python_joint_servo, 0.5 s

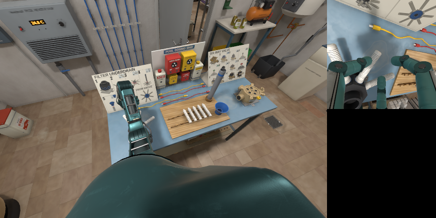R joints 5 36 81 18 -100 107, 603 -65 987, 8 -37 -93, -37 -87 32, 44, tips 0 -30 152, 26 15 152, -27 15 152. Torso joints 755. Base. Head -26 55. Camera 95 -32 1639, 52 -25 -82, -44 -90 0
arm.servo_j([0.085, 0.636, 1.406, 0.312, -1.743, 1.872])
arm.gripper.move(0.044)
arm.move_thumb(0.000, -0.030, 0.152)
arm.move_index(0.026, 0.015, 0.152)
arm.move_middle(-0.027, 0.015, 0.152)
torso.move(0.755)
base.move(0.000, 0.000, 0.000)
head.move(-0.451, 0.960)

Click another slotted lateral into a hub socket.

arm.servo_j([0.217, 0.619, 1.389, 0.268, -1.826, 1.355])
arm.move_thumb(0.000, -0.031, 0.153)
arm.move_index(0.026, 0.015, 0.153)
